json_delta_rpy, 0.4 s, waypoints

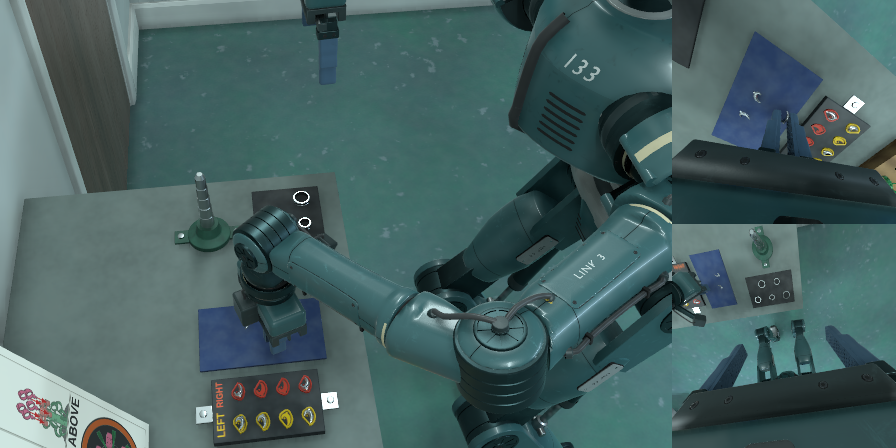R 406 -92 312, 0 0 -100, 0 -100 0, 110. L 514 156 34, 0 0 -100, -26 97 0, 10. Base. Camera 562 753 978, -14 -63 -77, -98 20 1

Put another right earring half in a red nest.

{"right": {"position": {"x": 0.0, "y": 0.3, "z": 0.7}}, "left": {"position": {"x": -0.6, "y": 31.1, "z": 6.2}, "rotation": {"roll": -0.1, "pitch": 0.0, "yaw": 38.6}, "grip": 0.07}, "base": {"forward": -0.1, "left": 0.0, "turn_left": 0.0}}
